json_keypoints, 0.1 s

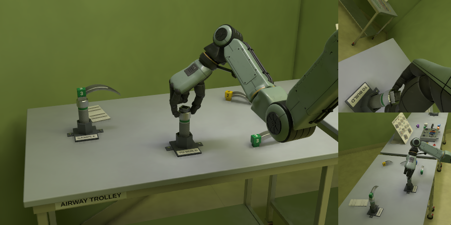R 674 134 128, 25 0 -97, 0 100 0, 20, tips 19 28 148, 20 81 150, 8 53 83, -14 49 74. Base. Camera -489 646 697, 85 -34 -41, -37 -93 -1
{"arm": {"points": [644.2, 134.2, 244.4, 673.6, 113.9, 128.2, 673.7, 153.6, 128.0], "thumb": [18.8, 28.2, 148.2], "index": [20.1, 81.3, 149.7], "middle": [8.5, 52.8, 83.0], "ring": [-13.7, 48.5, 74.0]}, "base": [0.0, 0.0, 0.000]}

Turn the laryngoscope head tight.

{"arm": {"points": [650.2, 143.4, 245.0, 670.0, 122.5, 127.9, 678.6, 145.8, 127.8], "thumb": [20.5, 43.8, 144.6], "index": [22.0, 66.0, 145.9], "middle": [8.5, 52.8, 79.0], "ring": [-13.7, 49.5, 71.0]}}
